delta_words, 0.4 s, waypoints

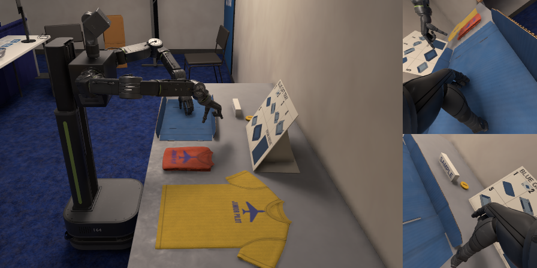R 59 710 1517, 0 100 0, 89 0 45, 61, tips 12 -11 103, 13 89 104, 5 37 63, -8 34 56, -18 33 50. L -95 795 1810, 2 100 -2, -42 2 91, 81, tips 13 9 102, 18 -90 104, 3 -89 105, -10 -90 103, -24 -88 86. Base. Camera 808, 0 46 89, 100 -1 0

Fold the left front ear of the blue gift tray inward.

R left 4 down 33 tipaway 0 close 1t500500501i500500500r500500500l500500499 L down 12 away 1 tipaway 1 ccw 1 tipleft 1t504498501i500499500m498503503l500500500 B500500500
